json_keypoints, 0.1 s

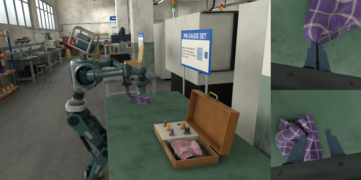R 509 -36 113, 1 9 -100, -69 -72 -7, 41. L 392 125 82, 1 -23 -97, 42 -88 21, 2. Base. Camera 185 -1831 634, 14 96 -26, 99 -15 -5
{"right": {"points": [507.3, -46.1, 232.3, 530.0, -13.9, 114.9, 487.5, -57.6, 110.6]}, "left": {"points": [391.1, 152.9, 198.3, 396.4, 115.4, 83.9, 387.2, 134.9, 79.2]}, "base": [0.0, 0.0, 0.000]}

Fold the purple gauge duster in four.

{"right": {"points": [508.4, -42.7, 227.4, 535.3, -15.4, 109.6, 486.2, -51.5, 105.9]}, "left": {"points": [391.0, 152.9, 198.4, 396.1, 115.9, 83.9, 387.5, 134.2, 79.4]}, "base": [0.0, 0.1, 0.000]}
